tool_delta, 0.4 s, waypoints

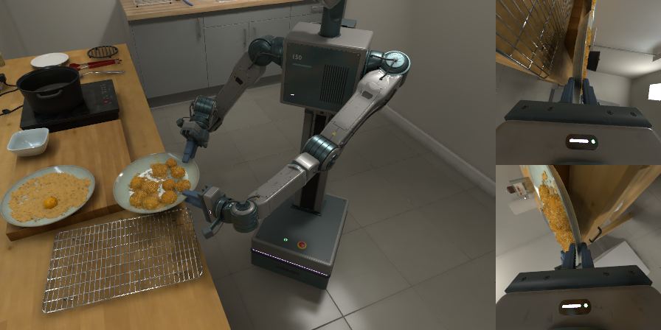R -203 736 897, -24 51 -83, 37 84 41, 10. L -178 740 731, -82 18 54, -17 -98 6, 16. Camera 829, 0 64 76, 100 0 0

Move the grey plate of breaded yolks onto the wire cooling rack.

R505416619490455471490 L579501440496553491484
